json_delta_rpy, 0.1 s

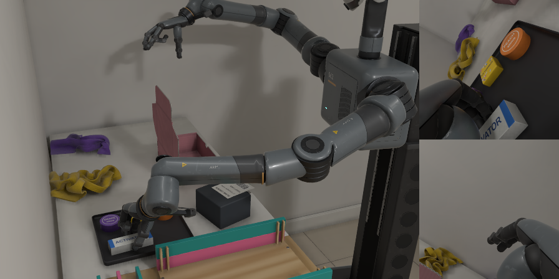R 637 -315 380, 28 27 -92, 92 19 34, 96, tips 17 -13 122, 29 106 123, 6 107 125, -13 40 67. L 770 249 22, 34 3 -94, -27 96 -7, 32, tips 17 -21 123, 26 -69 124, 6 -70 124, -13 -40 65. Base. Camera 722 1223 736, -14 -90 -41, -99 16 0

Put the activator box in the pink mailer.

{"left": {"position": {"x": 0.0, "y": 0.1, "z": 6.0}, "grip": 0.18, "index": {"index_x": 0.0, "index_y": 1.0, "index_z": 0.0}, "ring": {"ring_x": 0.0, "ring_y": 0.0, "ring_z": -1.9}}}
